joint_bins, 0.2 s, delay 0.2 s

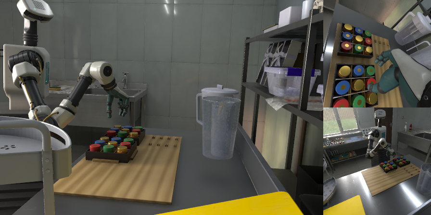R joints 24 36 135 63 -107 0, 415 -234 994, -3 -2 -100, 74 67 -4, 60, tips 15 9 125, 24 84 126, 6 84 125, -10 40 66, -22 39 59. Torso joints 317. Base. Camera 370 -1476 1253, 20 96 -18, 98 -19 3

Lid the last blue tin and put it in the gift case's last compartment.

128 129 128 129 129 128 160 128 128 128 128 128 128 128 128 128 128 128 128 128 128 128 128 128 128 128
